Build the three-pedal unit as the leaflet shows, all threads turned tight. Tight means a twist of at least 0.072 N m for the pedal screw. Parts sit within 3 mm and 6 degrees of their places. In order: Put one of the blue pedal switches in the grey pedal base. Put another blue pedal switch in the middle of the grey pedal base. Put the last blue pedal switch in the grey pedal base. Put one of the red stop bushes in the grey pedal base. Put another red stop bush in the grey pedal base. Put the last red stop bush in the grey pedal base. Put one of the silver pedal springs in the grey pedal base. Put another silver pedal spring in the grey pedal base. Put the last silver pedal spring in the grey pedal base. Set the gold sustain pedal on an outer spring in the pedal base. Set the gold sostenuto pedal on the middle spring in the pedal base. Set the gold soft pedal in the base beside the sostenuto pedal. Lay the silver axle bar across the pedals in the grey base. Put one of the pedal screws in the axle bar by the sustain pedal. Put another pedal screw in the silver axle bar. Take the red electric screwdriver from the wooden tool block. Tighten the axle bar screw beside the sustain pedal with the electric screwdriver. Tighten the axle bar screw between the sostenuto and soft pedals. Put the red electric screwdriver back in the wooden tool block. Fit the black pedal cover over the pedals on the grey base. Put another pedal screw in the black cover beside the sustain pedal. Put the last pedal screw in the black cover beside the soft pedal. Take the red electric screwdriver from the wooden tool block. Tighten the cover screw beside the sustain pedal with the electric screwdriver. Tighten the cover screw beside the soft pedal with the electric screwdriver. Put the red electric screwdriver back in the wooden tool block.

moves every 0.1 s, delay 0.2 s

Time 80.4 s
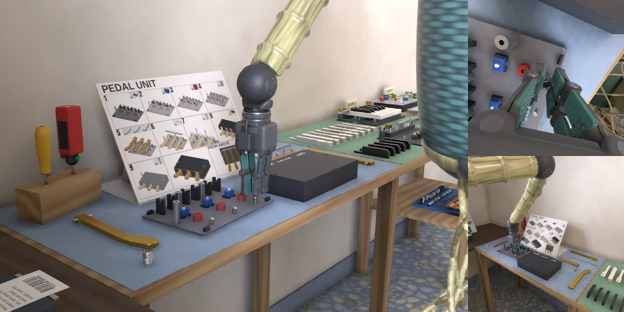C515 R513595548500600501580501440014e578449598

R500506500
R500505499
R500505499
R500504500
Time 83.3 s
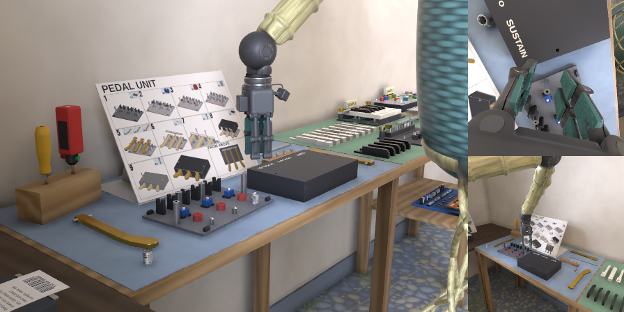C515 R515579570502600500523500403038e596439603

R504500543500531498504e516504505
R504499543500532499500e513504504
R504501540500531499500e510503503
R504508535500527499500e506508503
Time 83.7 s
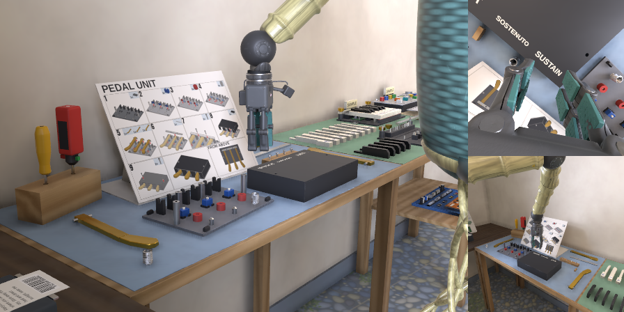C515 R518579592504600498469499405046e604441605

R503515527501522499500e502512503
R501517514501512499500
R500515504501503500503
R500508499
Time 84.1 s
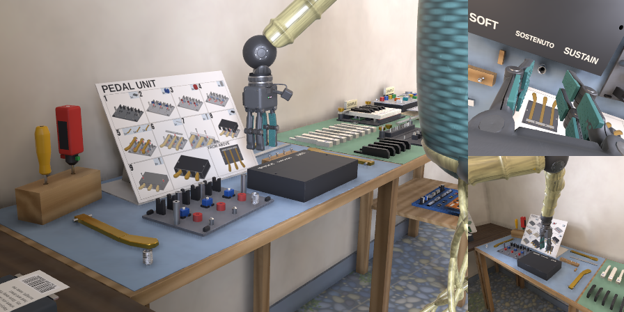C515 R520583606504600496436500423046e607445607

hold
R500499499500500500500
hold
hold
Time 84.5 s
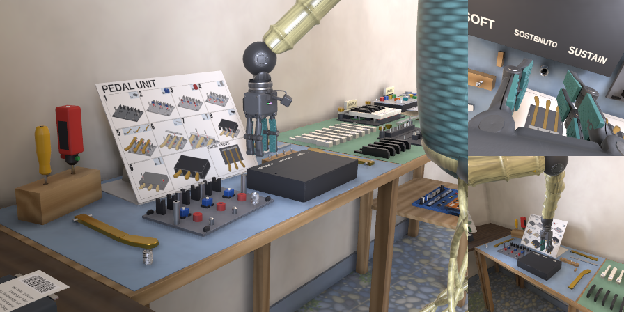C515 R520586606504600497436500423049e605447607

hold
hold
hold
hold
hold
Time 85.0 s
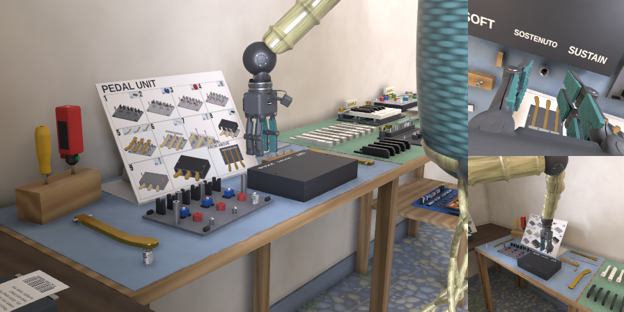C515 R520586606504600497436500424049e605447607

R501500499
hold
hold
R500499500500500500487
R500499501
